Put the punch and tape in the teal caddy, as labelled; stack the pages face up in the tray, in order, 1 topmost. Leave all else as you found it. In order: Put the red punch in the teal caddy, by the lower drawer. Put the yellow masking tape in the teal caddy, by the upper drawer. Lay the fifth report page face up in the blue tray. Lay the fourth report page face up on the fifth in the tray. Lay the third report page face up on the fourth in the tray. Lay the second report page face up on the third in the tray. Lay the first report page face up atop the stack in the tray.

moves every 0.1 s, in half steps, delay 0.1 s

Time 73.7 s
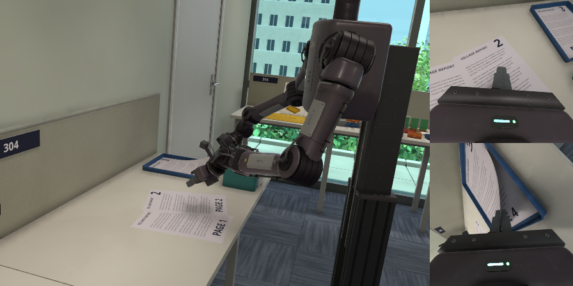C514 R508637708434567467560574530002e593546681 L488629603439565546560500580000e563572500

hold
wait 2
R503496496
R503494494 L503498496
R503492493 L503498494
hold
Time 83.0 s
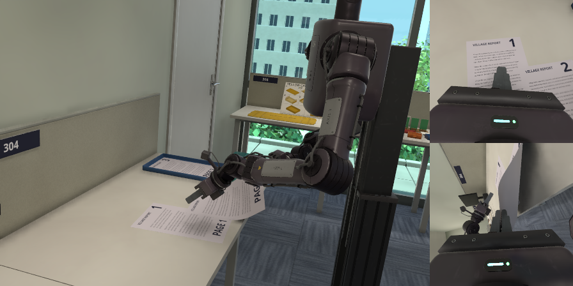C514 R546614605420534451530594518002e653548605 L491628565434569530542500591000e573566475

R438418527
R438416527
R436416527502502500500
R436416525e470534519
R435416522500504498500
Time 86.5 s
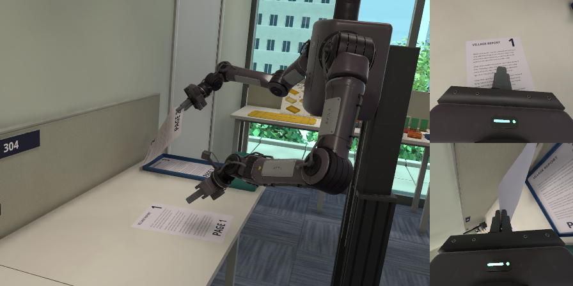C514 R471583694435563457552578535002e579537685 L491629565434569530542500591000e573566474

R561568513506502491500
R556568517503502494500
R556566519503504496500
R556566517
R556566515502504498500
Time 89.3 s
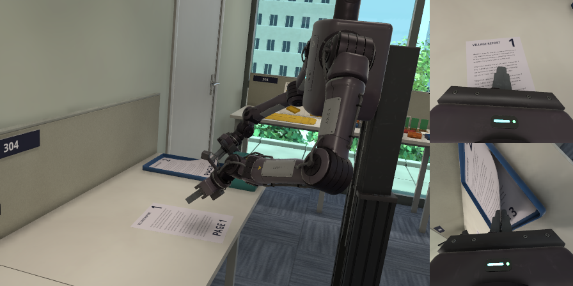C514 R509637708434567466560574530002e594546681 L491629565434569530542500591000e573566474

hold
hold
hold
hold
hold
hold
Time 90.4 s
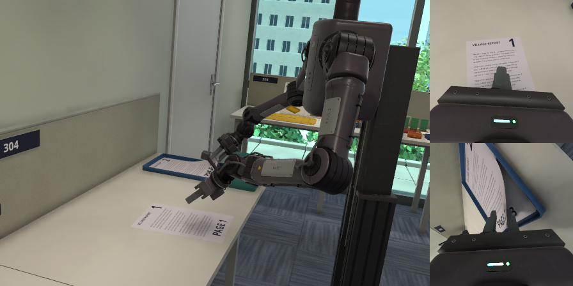C514 R510636708434567466559575530022e594546682 L490629565434569530542500591000e573566475

R540458516e548490507 L487536506
R553446522e557482509 L482548507
R553436510500500500538e570478505 L484550507
R541428477500500502500 L489542504
R528422446497500504500 L494534501
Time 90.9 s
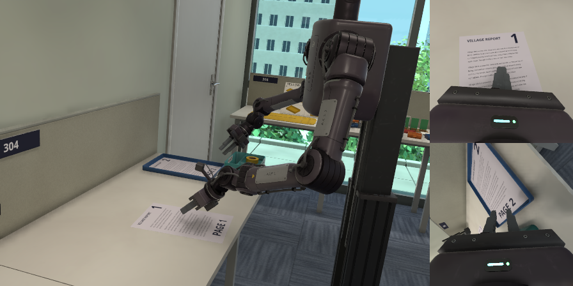C514 R522622710433567466559575530022e613542682 L486641567434569530542500591000e570569482

R520420428497500506500 L498530498
R519426418497498506500 L509522494
R523438409497498506500 L530510489
R528452404497498507500e564520439 L550506485
R533468398494498509500 L561506481
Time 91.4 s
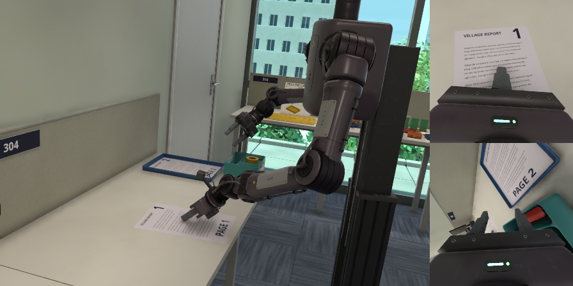C514 R528604688431563465556578529060e635544669 L491645565434568531542500591000e572569481

R538480397494498509500 L563506477
R540490398494498509500 L565506478
R540496396494498509500 L563506479
R540498396494498509500 L561506481
R542500398495498507500 L548498483
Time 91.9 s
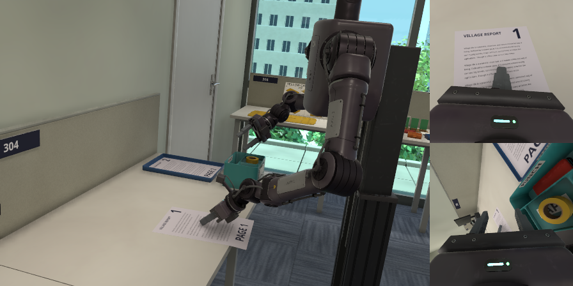C514 R539601660427555461549583526060e651546648 L506645561434568531542500591000e580567474

R543502400497498507500e538494407 L529480489
R544508398496498509500e527502391 L505456487498496500500
R543514400494498509500e526484407 L490442468498492500500e510482469
R545522401494496509500e527468432 L482442446500488498500
R546528405494496509500 L477452427501482496500
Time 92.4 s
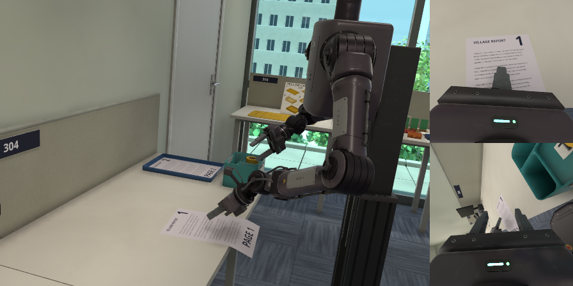C514 R551605632423547457542588523060e660541624 L508634553433570526537500593000e582562466

R548534409495498507500 L472460413501478496500
R545540411497498507500 L470464409498478498500
R545546415497498507500 L470466409498478498500
R546550417494498509500 L470464409498478498500
R542554418495498507500 L475466416499480496500
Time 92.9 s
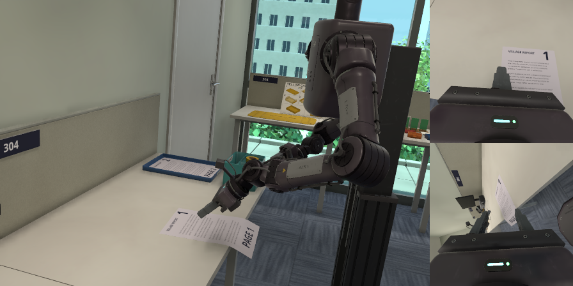C514 R563616608420539454534592520060e663536611 L500624528431572512517500599000e583550453

R534560419497500506500e488514477 L479472429498482498500
R523566421497500506500e481526480 L483480448498486500500
R508574426497498504500e471542491 L493490474
R496578434 L497496495500498500500
R484582442 L499498504
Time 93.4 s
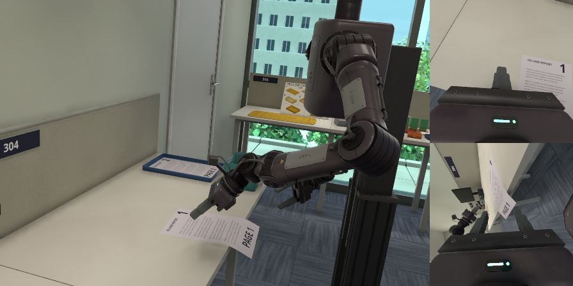C514 R568635586419534452530594517060e656544608 L496620516432573505507500600000e583544448

R481576452500500500500
R483562462
R489544473
R494522487
hold
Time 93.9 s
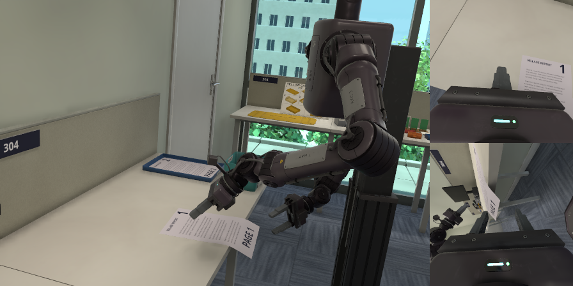C514 R563650577419534453529594518060e647555608 L496620516432573505507500600000e583544448

hold
hold
hold
R501500504
R501502506
hold
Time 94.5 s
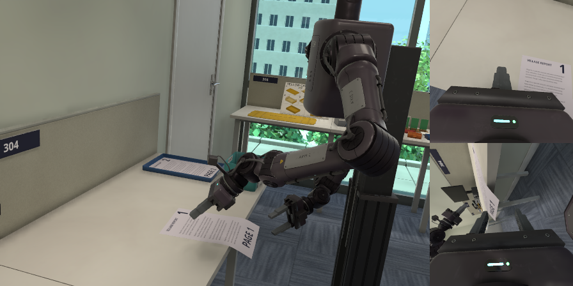C514 R564650577419535453530594518060e647555609 L496620516432573505507500600000e583544448

hold
hold
R483498493
R463498483
R454498475
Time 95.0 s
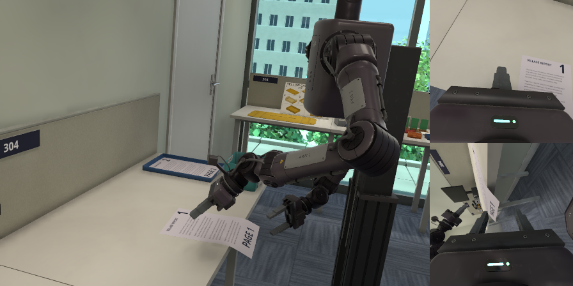C514 R559650575419534452529594518060e645556608 L496620516432573505507500600000e583544448

R452500475
R452500475e482516501
R452498475500500500460e486516512
R459494478500500500460
R468488484500500500460e494506501
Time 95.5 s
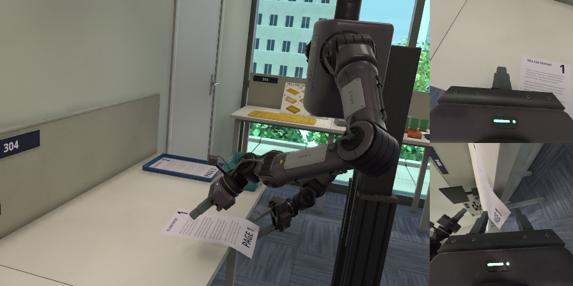C514 R546650568419534452529594518060e641560607 L496620517432573505507500600000e583544448

R483478491e509496508
R496472499500500500464
R502480500
hold
hold
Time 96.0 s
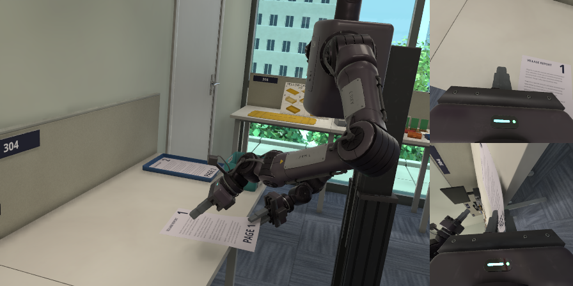C514 R544645567419535452530594518014e643559608 L496620516432573505507500600000e583544448

R502498502500500500486
hold
hold
hold
R502496500
R498474500
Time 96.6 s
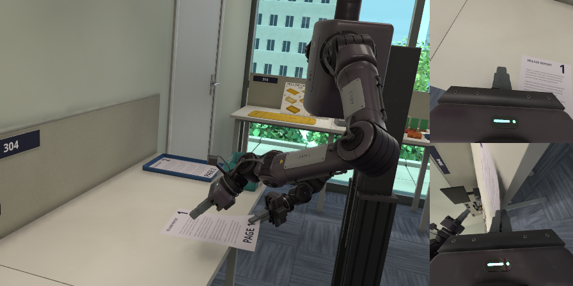C514 R544645567419535452530594518002e643558607 L496620516432573505507500600000e583544448

R496448497
R494428497
R493420497
R493424497
R494438499e523476508
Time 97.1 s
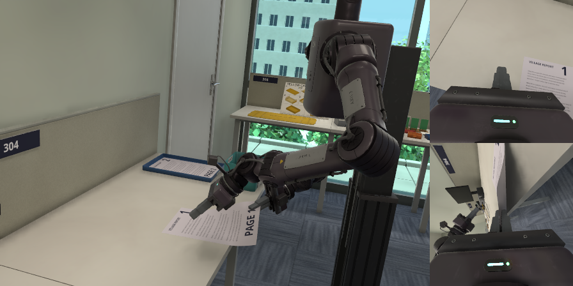C514 R542628566419535452530594518002e652549605 L496620516432573505507500600000e583544448

R496464499e514488515
R500488500
R502498500
hold
hold
hold
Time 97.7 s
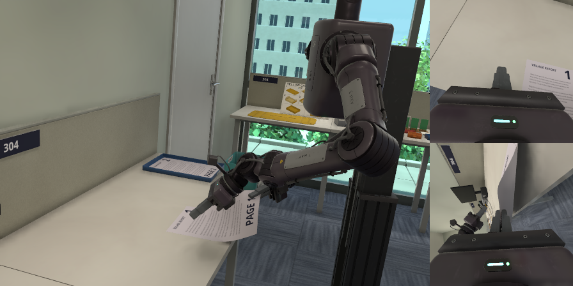C514 R541622565419535452530594518002e653548606 L496620516432573505507500600000e583544448

hold
R486478508 L514476499500500500540
R469456514 L530452493500500500540
R453438522 L541436489500500500540
R444426526e493506497 L545428488500500500540
R438418527e489512494 L541434489500500500540
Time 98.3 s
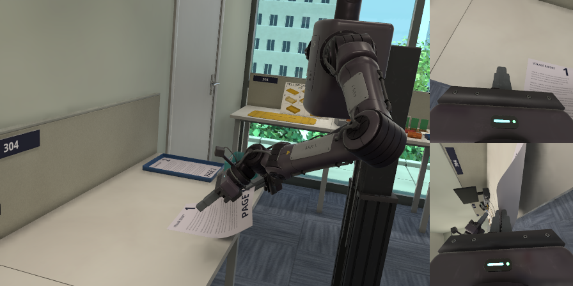C514 R533612569419535452530594518002e653548606 L503609515432573505507500600010e583531441

R436416527e483520495 L530448491500500500540
R434416526e475526493 L517470497498500500540
R434416526500502500500 L506490501498500500540
R434416524500502498500e459542515 L502500502500500500540
R434418524503502496500e447552531 L502500500500500500535
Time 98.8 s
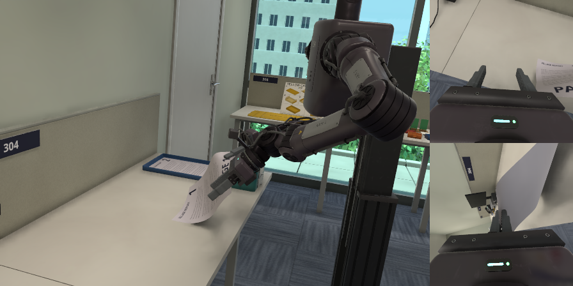C514 R515589575419535453531594518002e645556607 L508600513432573505507500600082e582523438

R433422532503504496500
R433426540 L502498502
R435438555500502498500
R436452571503500496500e390554542
R437468584
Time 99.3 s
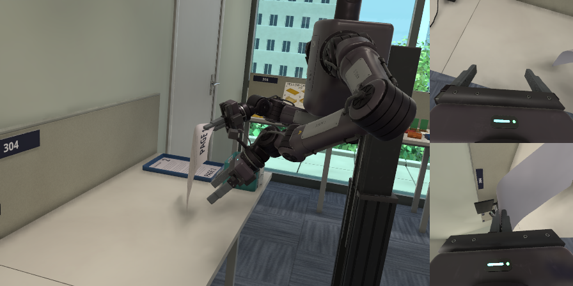C514 R496570586419539456534592519002e621572615 L508600513432573505507500600110e582523438

R442478591500500498500
R450486594500500498500
R453492597500500498500e422504569
R455496599500500498500e429496564
R455498599500500498500e435488565
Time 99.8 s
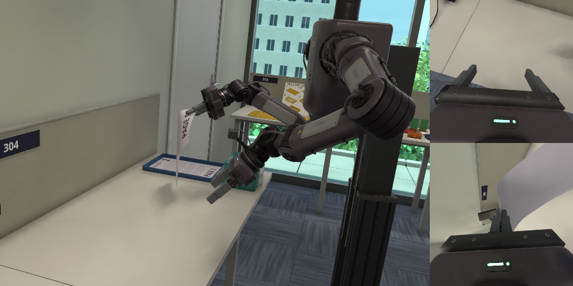C514 R480565612420541456536591520002e598575634 L508600513432573505507500600110e582522438

R453498599500500498500e437482563
R453498597e443476567
R453496597502500498500e454466583
R453496599e456460581
R453496599e451458564
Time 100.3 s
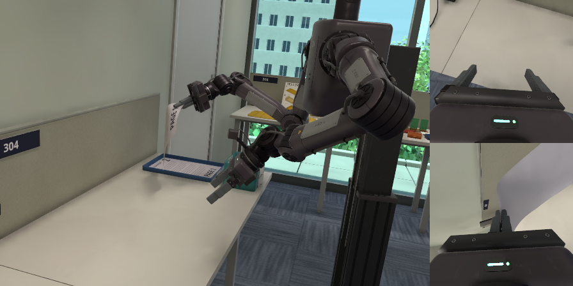C514 R465565642421543456537590521002e583567654 L508600513432573505507500600110e582522438

R455498597500498498500e446456551
R454496595e450446560
R454496595e455436565
R456498595502500498500
R459498590
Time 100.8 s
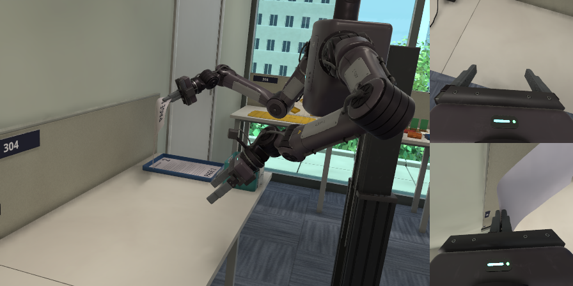C514 R453564666422544455538590522002e570552670 L508600513432573505507500600110e582522438

R465498577
R470498563502502498500
R473498558
R477502555503500496500
R497522546503498493500
